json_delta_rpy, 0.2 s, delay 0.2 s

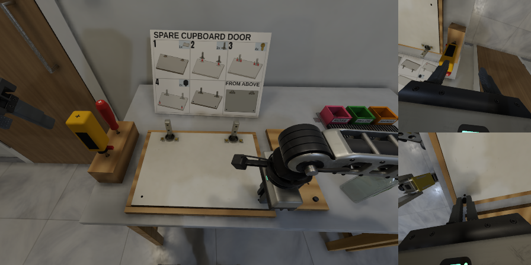R 266 -161 898, 0 0 -100, 100 -2 0, 10. L 325 315 1104, 35 0 -94, 0 100 0, 70. Base. Head 0 50. Camera 117 0 1321, 64 0 -77, 0 -100 0

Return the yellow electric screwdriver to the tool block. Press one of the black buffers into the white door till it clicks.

{"right": {"position": {"x": -0.1, "y": 0.4, "z": -7.2}, "grip": 0.00}}
